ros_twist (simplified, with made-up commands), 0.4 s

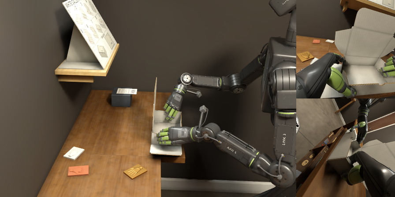R 513 -97 832, 44 16 -88, -22 97 6, 9, tips 14 33 124, 23 56 123, 6 59 124, -11 44 55, -22 42 51. L 447 105 861, 40 -65 -64, -90 -42 -14, 96, tips 16 9 122, 20 -96 126, 4 -107 125, -12 -107 122, -28 -105 102. Base. Camera 205 1295 1593, 26 -87 -42, -95 -30 3

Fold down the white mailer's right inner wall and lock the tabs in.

right_twist: {linear: {x: 0.000, y: 0.000, z: 0.000}, angular: {x: 0.00, y: 0.00, z: 0.00}}
right_gripper: {position: 0.000}
right_thumb: {thumb_x: 0.001, thumb_y: 0.005, thumb_z: 0.001}
right_index: {index_x: -0.002, index_y: -0.003, index_z: -0.002}
right_middle: {middle_x: 0.000, middle_y: 0.000, middle_z: 0.000}
right_ring: {ring_x: -0.001, ring_y: 0.001, ring_z: 0.005}
right_little: {little_x: 0.000, little_y: 0.000, little_z: 0.000}
left_twist: {linear: {x: 0.000, y: 0.000, z: 0.000}, angular: {x: 0.00, y: 0.00, z: 0.00}}
left_gripper: {position: 0.081}
left_thumb: {thumb_x: 0.000, thumb_y: 0.000, thumb_z: 0.000}
left_index: {index_x: 0.008, index_y: 0.003, index_z: 0.005}
left_middle: {middle_x: -0.003, middle_y: 0.002, middle_z: 0.002}
left_ring: {ring_x: 0.000, ring_y: 0.000, ring_z: 0.000}
left_little: {little_x: 0.000, little_y: 0.000, little_z: 0.000}
cmd_vel: {linear: {x: 0.000, y: 0.000}, angular: {z: 0.000}}
